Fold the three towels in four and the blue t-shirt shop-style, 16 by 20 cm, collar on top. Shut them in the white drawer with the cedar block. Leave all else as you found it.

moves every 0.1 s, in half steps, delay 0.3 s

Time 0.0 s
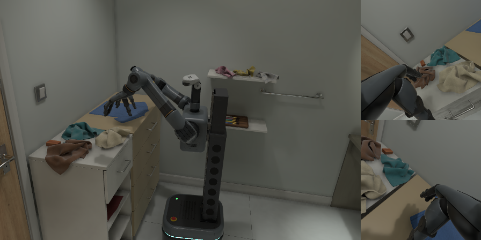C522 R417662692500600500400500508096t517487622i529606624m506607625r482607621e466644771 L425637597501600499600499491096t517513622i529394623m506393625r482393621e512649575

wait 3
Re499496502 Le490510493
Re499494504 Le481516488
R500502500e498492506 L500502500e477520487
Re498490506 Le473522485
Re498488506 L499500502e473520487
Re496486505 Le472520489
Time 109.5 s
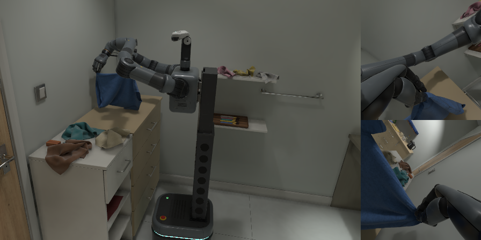C522 R355622760465593492480485403000t514540624i523544622m506551625r487548621e453617800 L418607743502599515483515403000t516462624i524447625m506448625r487453621e430583628

R493532456504500501500 L492534451e514510456
R493532454 L493534450
R493532456502500499500 L493534450
R491534453502500499500 L493536450
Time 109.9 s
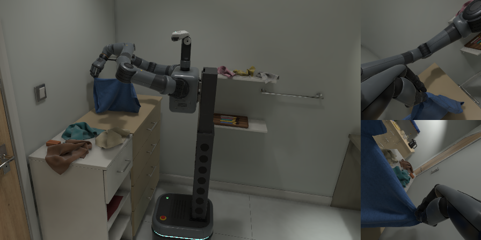C522 R354629750466594494480487403000t514540624i523544622m506551625r487548621e451620797 L416614732502599514483515402000t516462624i524447625m506448625r487453621e432587618

R491534453504500501500 L490536451
R493534454 L490536451
R493534456502500499500 L492536451
R493534456502500499500 L493538454
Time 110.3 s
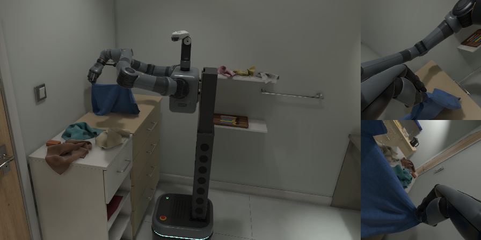C522 R352636740466594496480489403000t514540624i523544622m506551625r487548621e448623793 L415622721502599514483514402000t516462624i524447625m506448625r487453621e435591608

R493534456504500501500 L491538453e523510465
R495536456 L491538453
R494536458502500499500 L493538454
R494536458502500499500 L493540454
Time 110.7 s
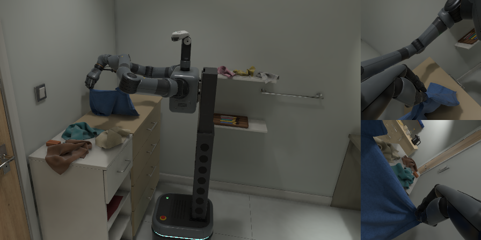C522 R350645729467594499480492402000t514540624i523544622m506551625r487548621e446626788 L412632709502599514483514402000t516462624i524447625m506448625r487453621e439596599

R492534458504500501500e490504478 L491540453501500498500
R494538458504500501500 L493540454502500499500
R493536460504500501500 L493540456504500499500
R493536460504502501500 L493542456504500499500
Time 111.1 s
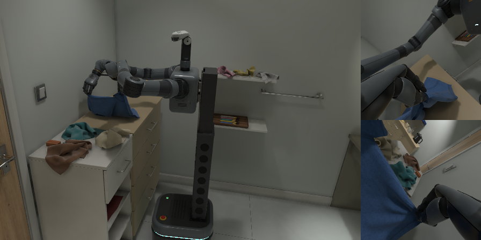C522 R348653719467594501480494402000t514540624i523544622m506551625r487548621e443629783 L411640699502599514483514402000t516462624i524447625m506448625r487453621e445599592

R493536460504502501500 L493542456504500499500
R495538461504500501500 L493542456
R495538461504500501500 L493544456502500499500
R495538463504500501500 L492544458504500499500e522508484
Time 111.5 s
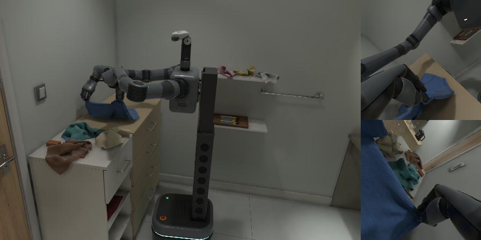C522 R347661710467594504479497402000t514540624i523544622m506551625r487548621e441630778 L409650689503598518484518403000t516462624i524447625m506448626r487453621e450603586

R493538462504500501500 L492544458504500499500e519506487
R495538463504502501500 L494544458504500499500
R495540463504502501500 L494546458504500499500
R494540465504500501500 L491546460502500499500
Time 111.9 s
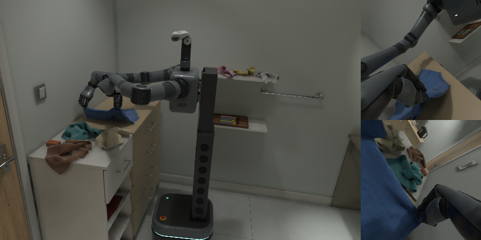C522 R346670702466594507479500402000t514540624i523544622m506551625r487548621e439633771 L407659679503598521484521404000t516462624i524447625m506448626r487453621e456605581

R495534467504500501500 L494542465502500499500
R496530474 L495536469
R498522480502500501500 L497526476502500501500
R498516485 L498518485
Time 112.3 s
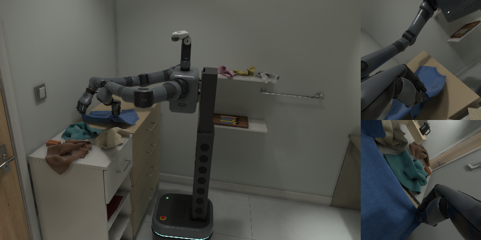C522 R345677695466594510479503402000t514540624i523544622m506551625r487548621e438635763 L406668671504597524484524404000t516462624i524447625m506448626r487453621e459608579

L500510494
hold
hold
hold
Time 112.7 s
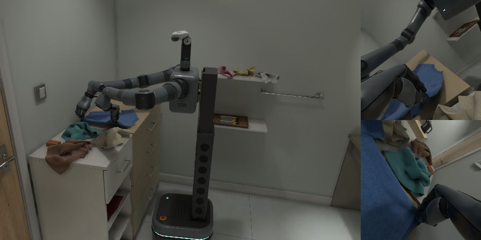C522 R344683690466593512479504402000t514540624i523544622m506551625r487548621e437636757 L405675666504597525484525405000t516462624i524447625m506448626r487453621e461610577

L500498500
hold
L501498504
R501502502 L503494511498500499500
R501502504496500501500 L504488520496500501500
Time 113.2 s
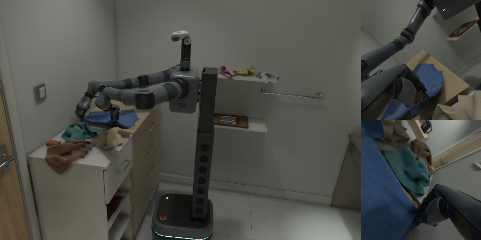C522 R344683690466593512479504402000t514540624i523544622m506551625r487548621e437636757 L405675666504597525484525405000t516462624i524447625m506448626r487453621e461610577

R500504506494500500500 L506484529491500501500
R501504509494500500500 L506484535489500501500
R501504509494500500500 L505486537489500503500e479488514
R501504509494500500500 L505490537489500503500
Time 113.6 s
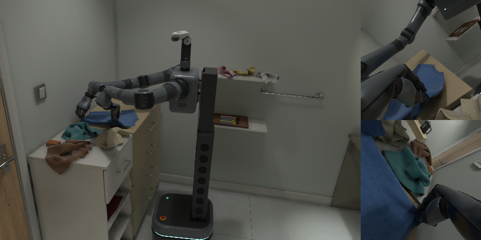C522 R344683690466593510479503402000t514540624i523544622m506551625r487548621e437636758 L406673669504597523484523404000t516462624i524447625m506448626r487453621e460610578

R500504508494498500500 L507490538489500503500
R500506508491498501500 L509494538487500502500
R501504509491498501500 L509498540485500502500
R501504509491498501500 L506502542484500504500
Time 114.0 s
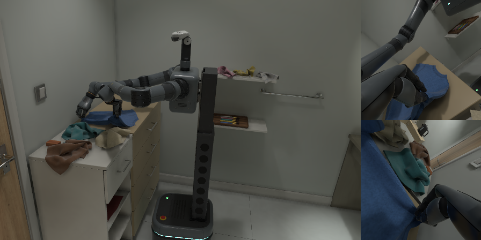C522 R344684692466594505479498402000t514540624i523544622m506551625r487548621e438638760 L407670677502599514483514402000t516462624i524447625m506448626r487453621e456608581

R501504509489498501500 L506504542484500504500
R501506511489498501500 L506506542484498504500
R499504510489498501500 L505510544482498503500
R501504509489498501500 L506514542482500503500e462494543
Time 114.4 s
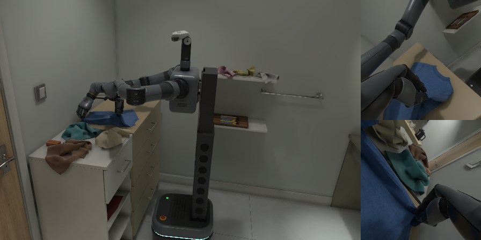C522 R344685694465594498481491402000t514540624i523544622m506551625r487548621e440640763 L408670685501600502483502401000t516462624i524447625m506448625r487453621e449608586

R501504511489498501500 L507514540484500504500
R501504511489498501500 L505514537484498504500
R501506511489498501500 L505516533486498504500
R499504510489498501500 L505520531488498505500
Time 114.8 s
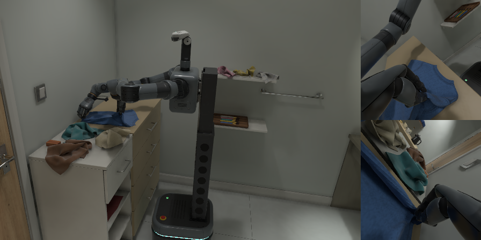C522 R344686695464593490482483403000t514540624i523544622m506551625r487548621e441643765 L409673694499599489484489402000t516462624i524447625m506448625r487453621e440608595

R500504508489498501500 L504524528489498503500
R501506509487498500500 L502526528489500503500
R501506511487498500500 L504530526489500503500
R499504510489498501500 L505532525489498501500
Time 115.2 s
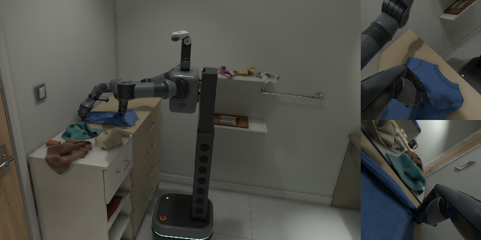C522 R344687697464592483484476404000t514540624i523544622m506551625r487548621e443645767 L410676700497598480485480403000t516462624i524447625m506448625r487453621e434608604

R500504508489498501500 L504530520491498501500
R501504504492500500500 L500524515493500502500
R501502502496500501500 L501520511494500500500
L500512506498500501500
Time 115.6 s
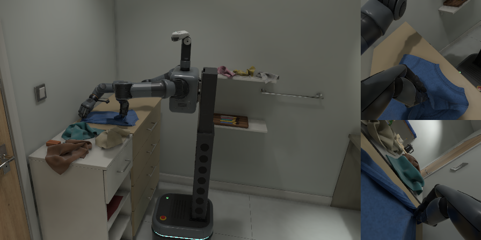C522 R344688699464590474485467407000t514540624i523544622m506551625r487548621e444647768 L411683705497596471486471405000t516462624i524447625m506448625r487453621e429610613

R501500502498500499500 L501504502
hold
R500500500
hold
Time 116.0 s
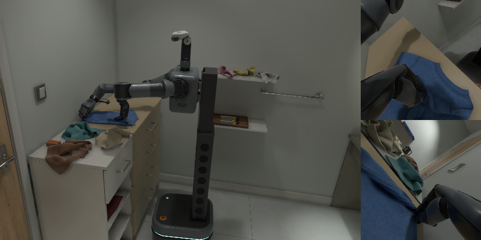C522 R344689700464588470486463408000t514540624i523544622m506551625r487548621e445648768 L411687708496594467487467407000t516462624i524447625m506448625r487453621e427612617

hold
R500500500504500501500e496490505 L501500502
R501500502506500500500e494488505 L501500504504500499500
R501498504509500499500 L501500504509500499500
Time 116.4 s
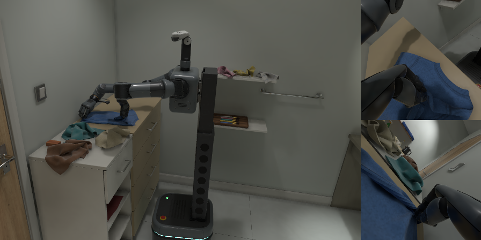C522 R344689700464588470485463408000t514540624i523544622m506551625r487548621e445648768 L411687708496594467487467407000t516462624i524447625m506448625r487453621e428612617

R499498502511500497500 L501500504511500499500
R500498500515498498500 L502500507511500499500
R501498502515498498500 L501500509511500499500
R501498504513500498500 L500500508511500497500
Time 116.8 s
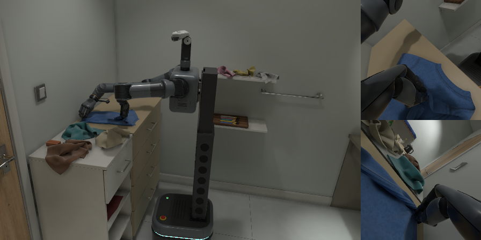C522 R344689700465590475485468406000t514540624i523544622m506551625r487548621e444647769 L411687709496596471487471405000t516462624i524447625m506448625r487453621e428613616

R499498504513500498500 L500500508511500499500
R499500502511500499500 L501500504506500500500
R500498500506500500500 L501502502504500499500
hold
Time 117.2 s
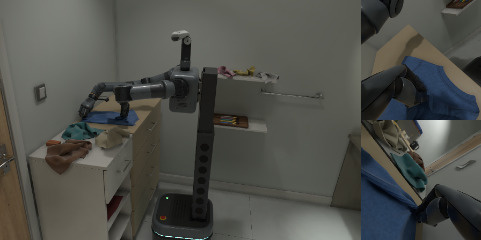C522 R344689701466593484485478403000t514540624i523544622m506552625r487548621e443644768 L411687711497598479487479403000t516462624i524447625m506448625r487453621e429615614

hold
hold
hold
R502500501502500499500t505519493i500496498m500496497r500503500 L502498501504500499500t503481493i499509496m500505497r500497500
R502498501505500497500t504502498i501511502m500508499r499511501 L502498501507500498500t502497497i501495499m500492499r499488501
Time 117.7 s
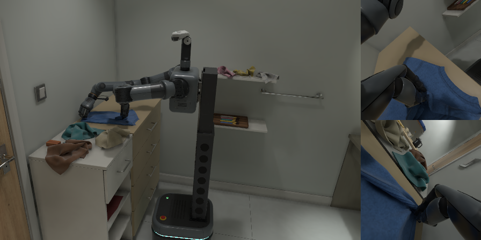C522 R344689702466593488486483403000t514540624i523544622m506552625r487548621e442642767 L411688711497598482486482403000t516462624i524447625m506448625r487453621e429616613

R501496498509500499500t503481501i503528504m500518500r498523502 L500498500509500499500t501516500i502481501m500481501r498478501
R501496498511500499500t502476500i503530502m500521500r498523500 L500496500511500499500t501523500i502478500m500479500r498476500
R500496500513500498500t502477500m500515499 L500496500515500498500t500524501i502479500m500484500r499485499e510504482
R500496500513500498500i501512498m500511499r499509498 L502498501516500496500t500512500i501490499m500489499r499490499
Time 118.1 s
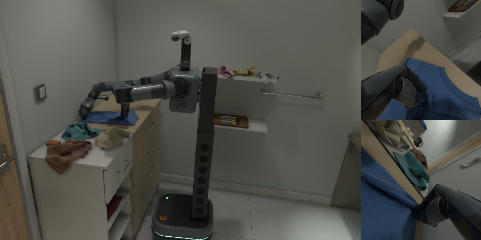C522 R344689702467594490485484402000t514540623i523546623m506554625r487551621e441642767 L411688712498599485486485402000t516461624i524446625m506446625r487449621e430616612

R501496498513500498500i501505499r499507499 L502498501516500496500r499494500
R502498501513500498500 L501498502515500498500
R501496502513500498500 L499496502515500498500
R501496502513500498500 L500498500515500498500
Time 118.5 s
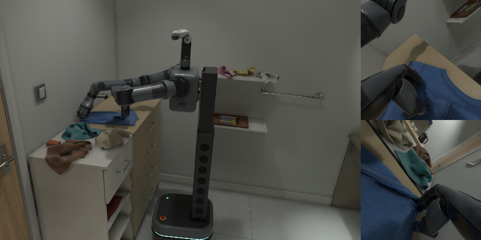C522 R344688702469595500485495401044t517516623i526576625m506576624r485575621e440638765 L412687712500600496486496401046t517485624i526422625m506423625r485425621e432617608

R500496500511502497500 L500498500513498498500
R501496498511502499500 L501498502511498497500
R500498500509500499500 L502498501509500499500
L500498500506500500500
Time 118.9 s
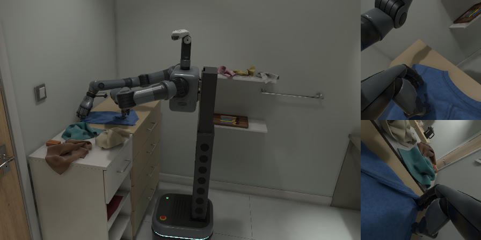C522 R344687703470595509485505401047t517515623i526578625m506578624r485579621e439636763 L411686713501600508487508401047t517485624i526422625m506421625r485422621e434620605

R499500502502500499500 L500500500504500499500
hold
hold
hold
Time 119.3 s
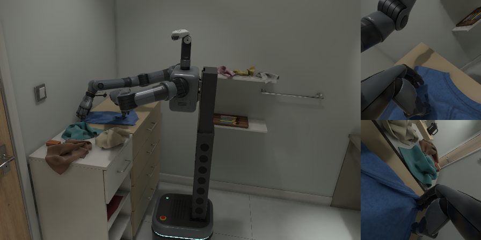C522 R344687703471595514485510402047t517515623i526578625m506578624r485579621e438634761 L412686713502599514487514402047t517485624i526422625m506421625r485422621e436622602

R501500502 L500502506502502501500
R502502507503500497500 L500506513506502500500
R502504513504500495500 L501506517509500499500
R504502516504500495500 L500506521509500499500
R504502520 L502504526
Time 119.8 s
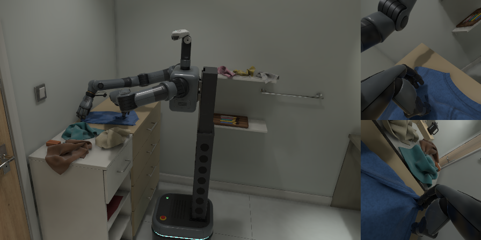C522 R345687704472595515485511402047t517515623i526578625m506578624r485579621e438634761 L412686714502599516486516402047t517485624i526422625m506421625r485422621e436623603

R503500524501500498500 L504500528
R504500528499502498500 L504500528
R506500529499500498500 L504500528
R507502531501500498500 L506500529
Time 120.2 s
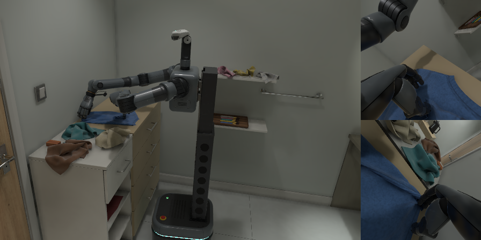C522 R345688707475595517485514402047t517515623i526578625m506578624r485579621e438633762 L412687719503598520487521403047t517485624i526422625m506421625r485422621e435626605

R505500533501500498500 L504500526
R505500531 L505500525
R506500527499500498500 L504498522
R504500522 L503498518
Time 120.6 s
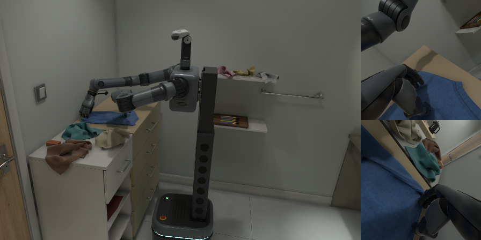C522 R346688714476596517485514402047t517515623i526578625m506578624r485579621e439634766 L413688726503598520486520403047t517485624i526422625m506421625r485422621e433627610

R502498515501500498500 L503500511
hold
hold
hold
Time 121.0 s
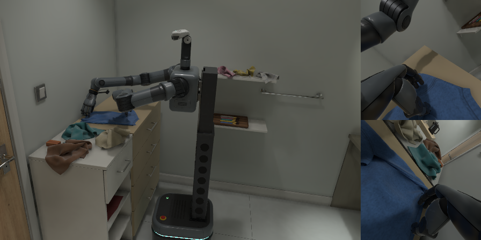C522 R347688720477596516485513402047t517515623i526578625m506578624r485579621e440634770 L413687730503598520487520403047t517485624i526422625m506421625r485422621e431628613

hold
R503484505498502499500 L503484505498500501500
R507468511496504501500 L503466509496500501500e491474508
R511452518494504500500 L504450514494500500500e488464513
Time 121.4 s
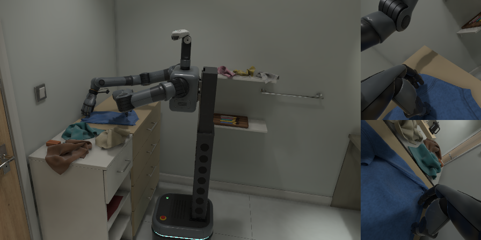C522 R347688720478596517485514402047t517515623i526578625m506578624r485579621e440634770 L414687730503598520487520403047t517485624i526422625m506421625r485422621e431628614

R514442523490504499500 L507444519493500502500
R514440529490506497500 L508446521493500502500
R516446536493506496500 L507450523494500500500
R518448543495506496500e518482543 L506454523494500500500
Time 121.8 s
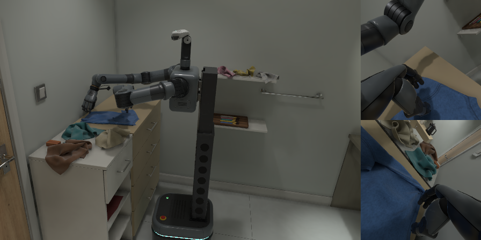C522 R349680723478597514483510402047t517515623i526578625m506578624r485579621e441633775 L414680732502599517486517402047t517485624i526422625m506421625r485422621e429623615

R519452548495506496500e520480544 L506458523494500500500
R521452555495508496500 L507462523496500501500
R524456560495508496500 L509466524496500501500
R524462566495506496500 L507470523496500501500
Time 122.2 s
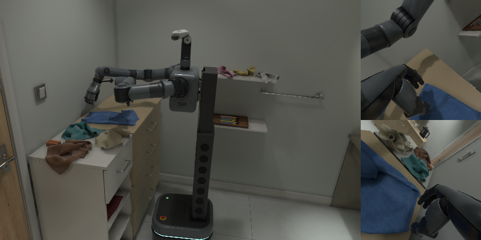C522 R352668731481598510478505403047t517515623i526578625m506578624r485579621e445630784 L415669737502599512486512402047t517485624i526422625m506421625r485422621e427617620

R524468570495506496500 L507474523496500501500
R523472568497506497500 L506482523496500501500
R522480563497506497500 L506488521496500501500
R516486549 L504494514
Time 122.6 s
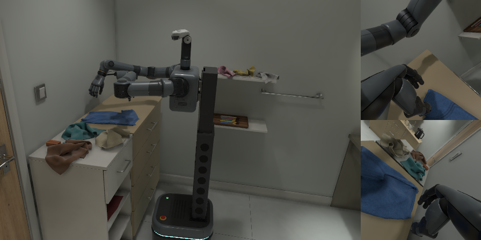C522 R357659745483598507473502404047t517515623i526578625m506578624r485579621e450628794 L417662742501600508486508401047t517485624i526422625m506421625r485422621e425613626

R512494535499502498500 L503498509
R505498516
hold
hold
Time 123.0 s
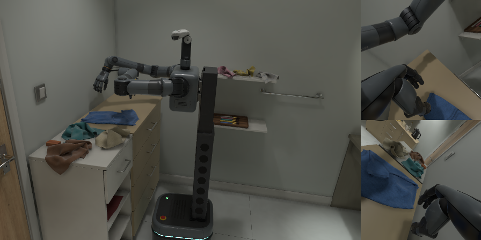C522 R362655757485599505470500405047t517515623i526578625m506578624r485579621e456626801 L418660746501600506486506401047t517485624i526422625m506421625r485422621e424611631

hold
R505506491500498500500t500504500i500497500m500498500r500497500 L498506506498498501500t500495500i500503500m500503500r500503500
R507516483499494498500t500506500i500495500m500496500r500495500 L496514511t500493500i500505500m500505500r500505500
R508526473499490496500m500496500 L495522517m500505500r500505500
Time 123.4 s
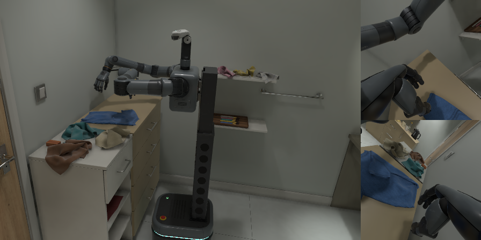C522 R362655758485599505469500405047t517515623i526578625m506578624r485579621e457626802 L418660746501600506486506401047t517485624i526422625m506421625r485422621e424611632

R510534468499488496500t500504500i500495500m500496500r500495500 L494530519498498499500t500499500i500501500m500501500r500504500
R511542466499488496500t500503500i500495500m500496500r500495500 L492536520498496499500t500494499i500503500m500502500e498508527
R512544466499486496500t500503500m500496500 L492538520498496501500t500499500i500502500m500502500
R511546470497484495500t500503500i500498500m500496500r500497500e490512486 L495540517498496501500t500494499i500504499m500503499
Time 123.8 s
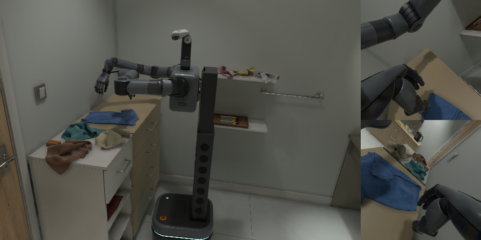C522 R363658755487599504474500404038t517520623i526574625m506575624r485575621e457628801 L417662749500600505487505401037t517480624i526426625m506426625r485426621e424612634

R510548476497484495500t500504500i500498500m500499500 L495542515498496501500t500502500i500501500m500501500
R506548479499486496500t499500500i500500501m500499500 L495544511498496501500
R505550483500488494500t500503500i500498500m500499500 L495544509
R504552487499490496500t499500500i500501500 L496546505500498500500
